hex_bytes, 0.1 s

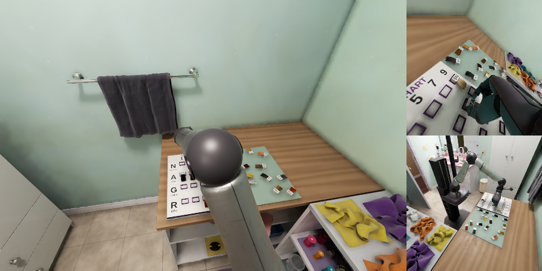R 34 584 518, 0 100 0, 99 0 16, 8, tips 16 31 124, 15 64 125, 7 45 63, -10 43 56, -22 42 51. Base. Camera 639, 0 61 79, 100 0 0

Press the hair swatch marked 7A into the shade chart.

800800800800800800FFF800800800800800800800800800800800800800800800800800800
